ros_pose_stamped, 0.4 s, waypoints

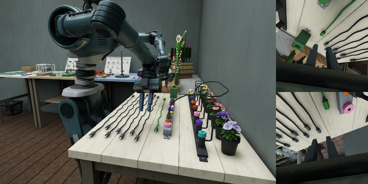R 395 -257 106, 0 -55 -84, 98 -15 10, 23. L 424 196 113, -1 60 -80, -92 -32 -23, 23. Base. Camera 527 -896 322, -24 95 -22, 97 24 0
right_pose: {position: {x: 0.3950, y: -0.2569, z: 0.1057}, orientation: {x: 0.735, y: 0.615, z: -0.183, w: 0.220}}
right_gripper: {position: 0.0233}
left_pose: {position: {x: 0.4245, y: 0.1960, z: 0.1132}, orientation: {x: -0.792, y: 0.522, z: 0.179, w: 0.261}}
left_gripper: {position: 0.0233}
base: {forward: 0.0000, left: 0.0000, turn_left: 0.000}

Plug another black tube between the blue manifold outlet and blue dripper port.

right_pose: {position: {x: 0.3781, y: -0.2740, z: 0.0578}, orientation: {x: 0.631, y: 0.633, z: -0.317, w: 0.318}}
left_pose: {position: {x: 0.3772, y: 0.2561, z: 0.0632}, orientation: {x: -0.634, y: 0.627, z: 0.322, w: 0.317}}
